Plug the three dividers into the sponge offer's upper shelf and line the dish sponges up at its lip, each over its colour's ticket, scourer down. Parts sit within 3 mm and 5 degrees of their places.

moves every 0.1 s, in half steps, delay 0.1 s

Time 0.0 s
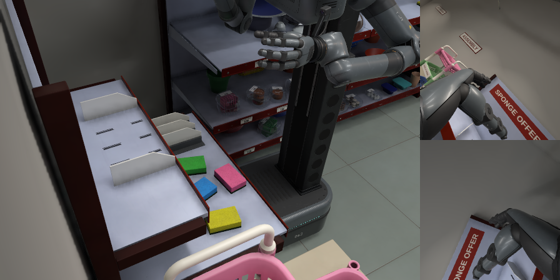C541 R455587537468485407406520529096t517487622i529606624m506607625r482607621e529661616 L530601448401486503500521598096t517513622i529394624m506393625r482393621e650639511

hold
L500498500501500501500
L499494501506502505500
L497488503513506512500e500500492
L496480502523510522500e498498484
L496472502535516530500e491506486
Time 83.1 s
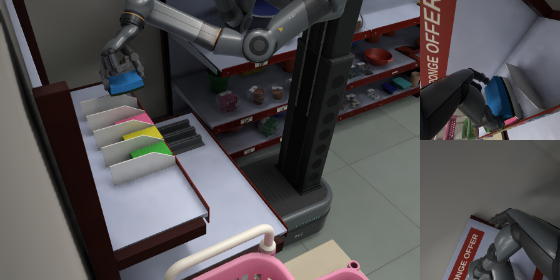C541 R455587537468485407406520529096t517487622i529606624m506607625r482607621e529661616 L444641470527587459578506563055t517501623i528403625m506456574r487459565e534629498

L501520499
L501512499
hold
hold
hold
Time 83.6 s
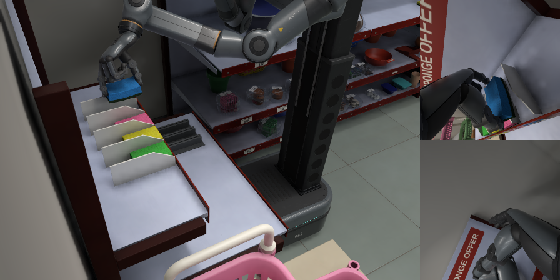C541 R455587537468485407406520529096t517487622i529606624m506607625r482607621e529661616 L443645469526587459578507562055t517501623i528403625m506456574r487459565e535630498

L501508499e504500487
L503518497e508502483
L503532497e511506483
L501544499e514506483
L500558500e514508485
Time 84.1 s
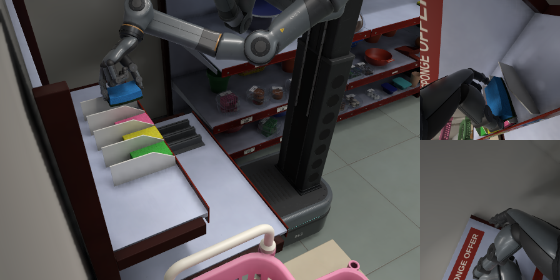C541 R455587537468485407406520529096t517487622i529606624m506607625r482607621e529661616 L443649469526587459578507562055t517501623i528403625m506456574r487459565e536630496

L500560500e511510494
L500550500
L500532500
L500516503
hold
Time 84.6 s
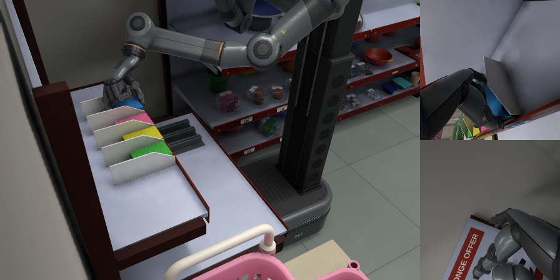C541 R455587537468485407406520529096t517487622i529606624m506607625r482607621e529661616 L443663469526587459578507562055t517501623i528403625m506456574r487459565e538632494

hold
L500498500
hold
hold
L500504500
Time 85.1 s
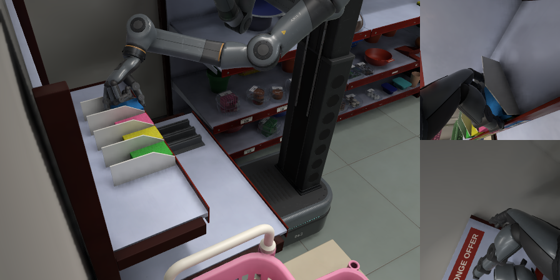C541 R455587537468485407406520529096t517487622i529606623m506607625r482607621e529661616 L443663469526587459578507562055t517501623i528403625m506456574r487459565e539633494

L500506500i500501500r500500501
L500508500t500502500i500499500
L500506500t500508500i500495500m500500501r500500501
Lt501511499i501492499r500500501
Lt501510498m500500501
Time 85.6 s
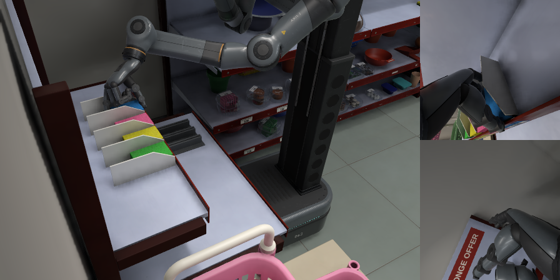C541 R455587537468485407406520529096t517487622i529606624m506607625r482607621e529661616 L443664469526587459578507562062t516506624i529399625m506456574r487459566e539633495

Lt501507498
Lt500503499
Lt500501500
L499498499t500499500
L499490499
L499480499
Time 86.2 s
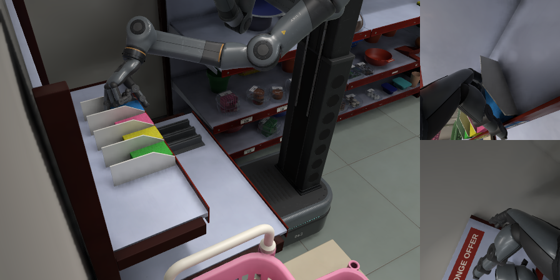C541 R455587537468485407406520529096t517487622i529606624m506607625r482607621e529661616 L443664469526587459578507562071t517513622i529394624m506456575r487460566e539633495

L501462501e497484480
L511446505e502486472
L543450521e523514478
L576462536e545544490
L594466537500502500500
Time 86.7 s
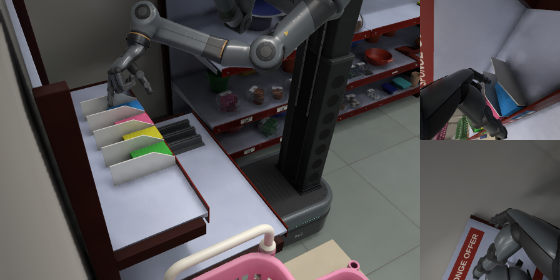C541 R455587537468485407406520529096t517487622i529606624m506607625r482607621e529661616 L451653473525588459578507562071t517513621i529394624m506456575r487459566e543635490

L597464526500506500500
L589460490499512499500
L579456454500520497500
L573454434500526497500
L567454432499532499500
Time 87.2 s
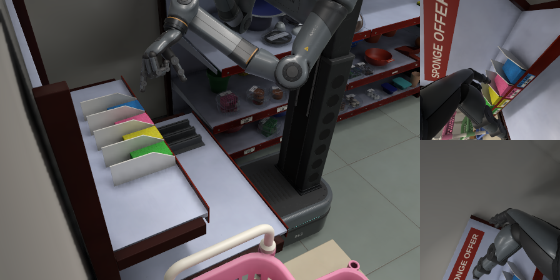C541 R455587537468484406406520529096t517487622i529606624m506607625r482607621e529661616 L472643471519588456585507551071t517513621i529394624m506456575r487459566e557643483

L559458440500536500500e578494444
L551464449500536500500e575486447
L547468453499536499500
L543472458499534499500
L534476466500528500500
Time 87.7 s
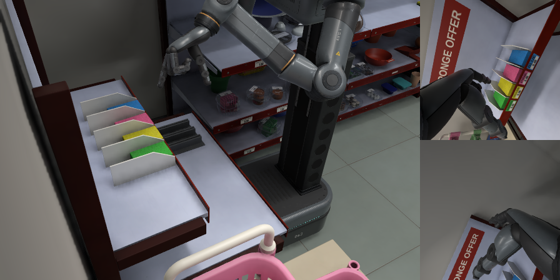C541 R455587537468485406406520529096t517487622i529606624m506607625r482607621e529661616 L486633456504587451598507520071t517513621i529394624m506456575r487459566e578642470

L523482475500520500500
L512490487500512500500
hold
hold
L500500500
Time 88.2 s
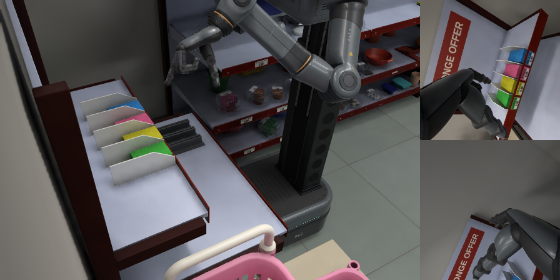C541 R455587537468485407406520529096t517487622i529606624m506607625r482607621e529661616 L490630451497587451600507507071t517513621i529394624m506456575r487459566e586641467

hold
hold
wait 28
L482510481500492500500
L465522459500484500500
L446534441501476499500
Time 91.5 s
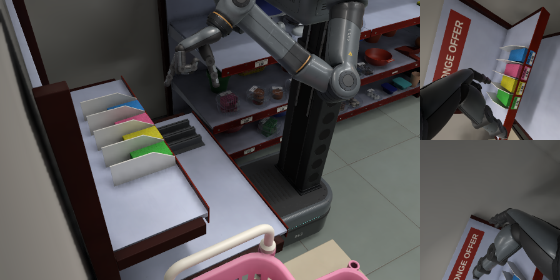C541 R455587537468485407406520529096t517487622i529606624m506607625r482607621e529661616 L489630449499587451599507509071t517513621i529394624m506456575r487459566e585641467

L437540432501468501500
L439538434501464501500
L446532441501464501500
L453528448500462500500
L459524456499464501500
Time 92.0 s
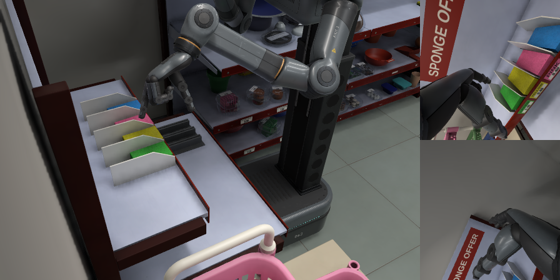C541 R455587537468485407406520529096t517487622i529606624m506607625r482607621e529661616 L473641431515588455591506541071t517513621i529394624m506456575r487459566e567636469

L465520461499468501500
L471520467499472501500
L482520481500484503500
L494522495
L500518500500500500500
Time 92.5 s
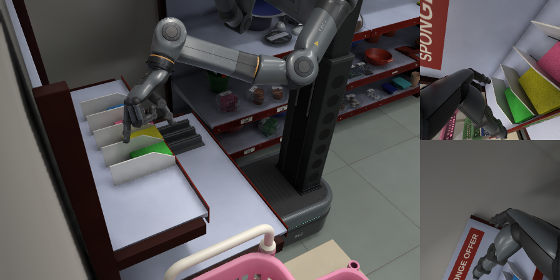C541 R455587537468485407406520529096t517487622i529606624m506607625r482607621e529661616 L466646423524588460579506561071t517513621i529394624m506456575r487459566e558632471

L501510501
hold
hold
L500500500
hold
